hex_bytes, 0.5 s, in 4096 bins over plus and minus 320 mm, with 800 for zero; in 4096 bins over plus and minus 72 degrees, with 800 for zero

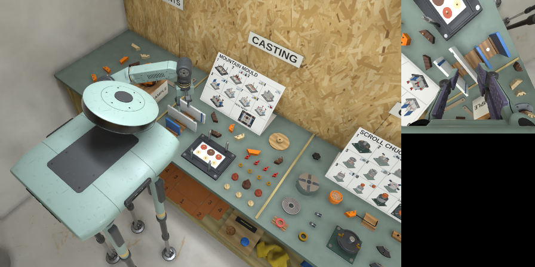R -30 1121 995, -1 100 0, -97 -1 -26, 40. Base. Camera 1318, 4 81 59, 100 -5 0

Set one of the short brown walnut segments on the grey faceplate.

A22537841802808A0EAA0800800800
